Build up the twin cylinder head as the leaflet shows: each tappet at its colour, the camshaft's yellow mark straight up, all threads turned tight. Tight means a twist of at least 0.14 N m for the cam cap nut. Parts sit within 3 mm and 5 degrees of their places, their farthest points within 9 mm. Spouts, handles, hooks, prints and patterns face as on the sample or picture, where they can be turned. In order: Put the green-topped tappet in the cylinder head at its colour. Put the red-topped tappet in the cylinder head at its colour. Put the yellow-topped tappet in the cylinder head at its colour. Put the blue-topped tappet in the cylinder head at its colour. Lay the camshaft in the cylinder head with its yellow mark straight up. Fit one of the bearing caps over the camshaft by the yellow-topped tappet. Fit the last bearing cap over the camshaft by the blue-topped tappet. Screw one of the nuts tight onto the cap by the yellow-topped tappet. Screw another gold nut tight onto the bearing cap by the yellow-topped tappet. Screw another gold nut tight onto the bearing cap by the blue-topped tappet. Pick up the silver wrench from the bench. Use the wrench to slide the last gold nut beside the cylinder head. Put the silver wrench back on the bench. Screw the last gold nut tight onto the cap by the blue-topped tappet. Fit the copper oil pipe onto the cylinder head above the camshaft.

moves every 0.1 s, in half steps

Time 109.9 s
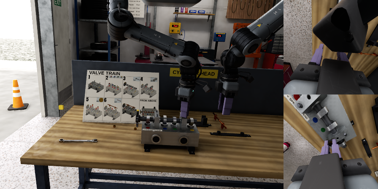C517 R550589468500600500552500585012e479497467 L588578456500600500504500600046e646460454

R500500498500602500500
R500500498500602500500
R500500498500602500500
R500500498500600500500
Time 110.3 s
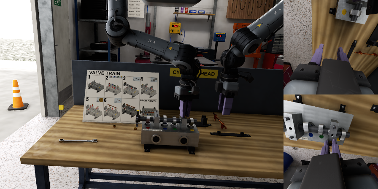C517 R550589468500600500597500523012e477504476 L588578456500600500504500600046e646460454

R500500498500600502500e496530554
R500500498500602500500
R500500498500602500500
R500500498500602500500
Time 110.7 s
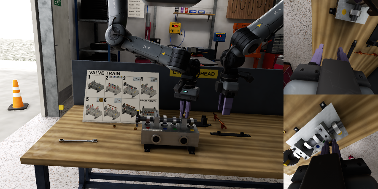C517 R551589468500600500590500456012e476510489 L588578456500600500504500600046e646460454

R500500498500602500500
R498500498500600502500
R498500498500600502500
R498500498500602500500
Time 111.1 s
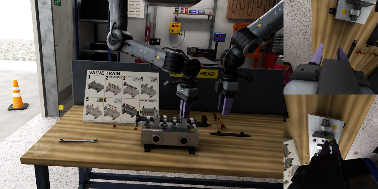C517 R551589468500600500523500403012e476514501 L588578456500600500504500600046e646460454

R498500498500602500500
R498500498500600500500
R498500498500600500500
R498500498500602500500
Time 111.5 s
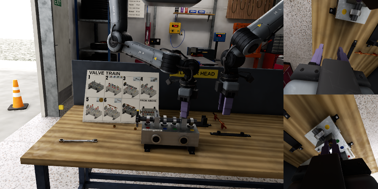C517 R551589468500600500448500415012e475515510 L588578456500600500504500600046e646460454

R498500498500602500500
R498500498500600500500
R498500498500600500500
R498500498500602500500
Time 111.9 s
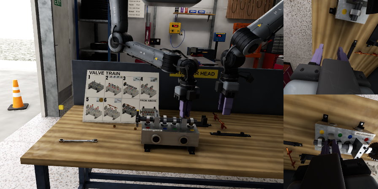C517 R551589468500600500403500477012e475516515 L588578456500600500504500600046e646460454

R498500498500602500500
R498500498500600500500
R498500498500600500500
R498500498500578500500
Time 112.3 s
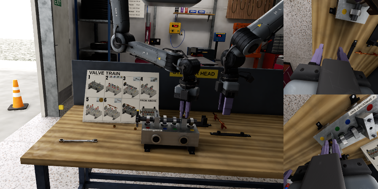C517 R551589468500600500410500544012e478516519 L588578456500600500504500600046e646460454

R498500498500536502500
hold
hold
R498500498500498500510
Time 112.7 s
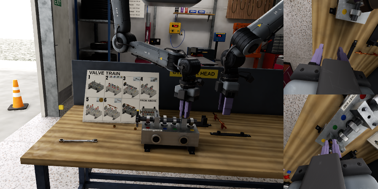C517 R551589468500600500425500566012e479515519 L588578456500600500504500600046e646460454

hold
hold
hold
hold
hold
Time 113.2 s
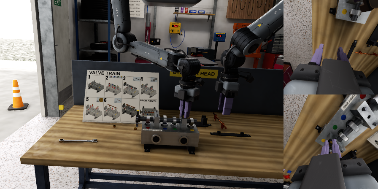C517 R551589468500600501425500566012e479515519 L588578456500600500504500600046e646460454

hold
hold
R504500500498490500500
R504500500498454500500
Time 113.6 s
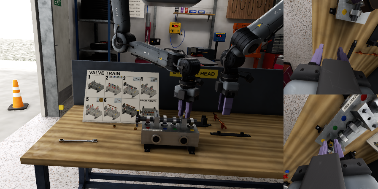C517 R550589468500600500423500564022e479516519 L588578456500600500504500600046e646460454

R502500500500418500500
R500498498500402500500
R500498500500398500500
R500500500502398500500
